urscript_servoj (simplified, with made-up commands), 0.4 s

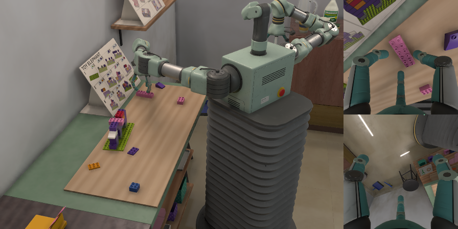R joints 121 90 -87 130 -133 155 91, 261 -429 238, 0 0 -100, 37 93 0, 142, tips 0 -82 147, 71 41 147, -71 41 147. L joints 90 18 -98 52 -116 101 -59, 649 173 64, 0 0 -100, 48 -88 0, 62, tips 0 39 146, 34 -19 146, -34 -19 147. Torso joints 347. Base. Camera -963 1225 1056, 68 -52 -52, -62 -78 -3
right: servoj([2.1178, 1.5794, -1.5231, 2.2750, -2.3157, 2.6966, 1.5922])
right: rq_move(0)
right: set_thumb([0.000, -0.082, 0.147])
right: set_index([0.071, 0.041, 0.147])
right: set_middle([-0.071, 0.041, 0.147])
left: servoj([1.5768, 0.3168, -1.7076, 0.9066, -2.0329, 1.7607, -1.0270])
left: rq_move(144)
left: set_thumb([0.000, 0.039, 0.146])
left: set_index([0.034, -0.019, 0.146])
left: set_middle([-0.034, -0.019, 0.147])
set_torso([0.347])
set_base([0.000, 0.000, 0.0000])

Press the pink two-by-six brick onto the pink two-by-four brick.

left: servoj([1.5547, 0.3176, -1.7054, 0.9041, -2.0364, 1.7388, -1.0187])
left: set_index([0.033, -0.019, 0.147])
set_base([0.000, 0.000, 0.0003])
